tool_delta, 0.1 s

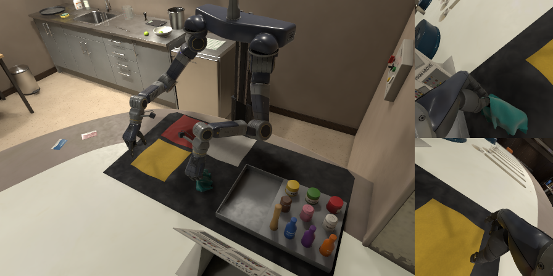R -390 912 941, 10 99 -7, -49 -1 -87, 58, tips 15 -3 125, 15 97 126, 7 43 74, -10 40 66, -22 39 60. L -89 910 747, 13 97 20, 49 -24 84, 0, tips 14 -39 125, 16 -52 126, 6 -45 62, -10 -43 56, -22 -42 51. Base. Camera 989, -3 67 74, 100 4 0

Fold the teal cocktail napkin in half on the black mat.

R500500500t500500500i500500500m500500500r500500500l500500500 L500485508500500500501t504476490i505524489m500500500r499500500l500500500 B500500500
